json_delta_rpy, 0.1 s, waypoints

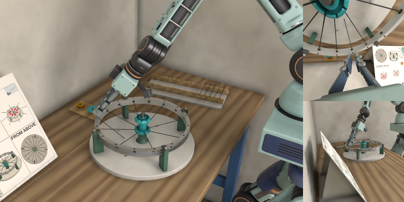R 613 197 127, 56 23 -80, -39 92 -1, 13. Base. Camera -19 967 752, 42 -75 -51, -86 -51 3

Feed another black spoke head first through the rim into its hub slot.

{"arm": {"position": {"x": -24.4, "y": -9.9, "z": -14.4}, "rotation": {"roll": -0.3, "pitch": 0.6, "yaw": 0.0}}, "base": {"forward": -0.2, "left": 0.1, "turn_left": 0.0}}
